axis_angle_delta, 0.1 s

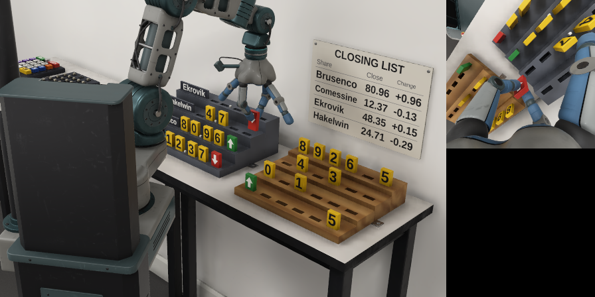R 509 -237 111, 0 0 -100, 82 -58 0, 8, tips 0 -13 157, 124 0 138, 0 14 159, -124 0 138. Base. Camera -1149 -449 764, 90 16 -41, 18 -98 1

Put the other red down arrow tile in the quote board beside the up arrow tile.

position: 2.0 1.8 -0.6; rotation: 0.29 -0.90 0.34 0.4; gripper: 0.0; thumb: 0.0 0.5 -0.2; index: 0.0 0.0 0.0; middle: 0.0 -0.8 -0.4
base: 0.0 0.0 0.0
